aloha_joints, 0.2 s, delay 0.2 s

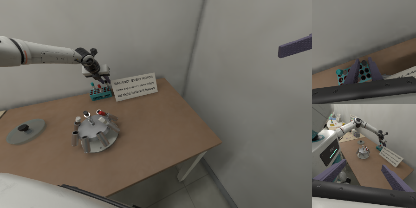R joints 80 61 -32 99 -41 92 -27, 369 -179 415, -4 87 -48, 100 0 -8, 128. L joints -63 132 35 68 -84 40 -135, 667 512 94, 52 23 -82, 41 -91 0, 30. Torso joints 360. Base. Camera 150 21 474, 70 18 -69, 25 -97 0
[-1.095, 2.309, 0.618, 1.190, -1.473, 0.692, -2.349, 0.24, 1.393, 1.063, -0.563, 1.731, -0.712, 1.609, -0.475, 1.00, 0.360, 0.000, 0.000, 0.000]

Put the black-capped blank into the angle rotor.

[-1.097, 2.310, 0.617, 1.190, -1.474, 0.690, -2.348, 0.00, 1.393, 1.063, -0.563, 1.731, -0.712, 1.609, -0.475, 1.00, 0.360, 0.000, 0.000, 0.000]
